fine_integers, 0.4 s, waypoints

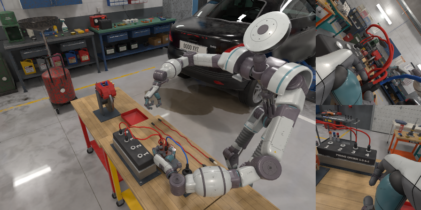R 672 -350 191, -3 39 -92, 100 8 0, 16, tips 24 33 133, 25 84 135, 9 54 92. L 759 21 154, -65 -76 0, -76 65 0, 17, tips 24 -32 133, 26 -84 135, 9 -55 89. Base. Camera 1147 843 1009, -33 -78 -52, -91 41 -4
67165,-34953,19120,-19120,-20762,-3923,1588,2409,3278,13294,2543,8402,13525,873,5409,9247,75905,2105,15358,6729,-14664,6738,1678,2421,-3249,13283,2561,-8433,13467,877,-5503,8946,0,0,0

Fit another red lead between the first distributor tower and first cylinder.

67130,-34988,19169,-19113,-20721,-3948,1602,2401,3298,13293,2536,8424,13534,874,5411,9257,78317,5190,17426,6762,-14695,6748,1647,2434,-3283,13271,2561,-8324,13471,877,-5464,9129,23,-49,-1
